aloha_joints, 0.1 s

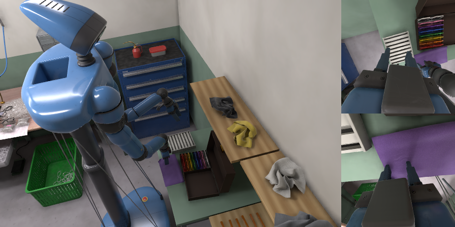R joints -54 13 51 0 -64 50, 308 98 15, 0 0 -100, 6 -100 0, 44. L joints 15 -6 114 16 -89 -38, 464 255 251, 38 -18 -91, -43 -90 0, 44. Torso joints 841. Base. Camera 201 -1064 1463, 12 75 -66, 97 -24 -9
[0.260, -0.110, 1.996, 0.278, -1.551, -0.660, 0.47, -0.937, 0.229, 0.889, 0.007, -1.118, 0.871, 0.47, 0.841, 0.000, 0.000, 0.000]

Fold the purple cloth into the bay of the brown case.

[0.260, -0.108, 1.994, 0.278, -1.551, -0.659, 0.47, -0.925, 0.248, 0.854, 0.002, -1.105, 0.862, 0.47, 0.840, 0.000, 0.000, 0.000]
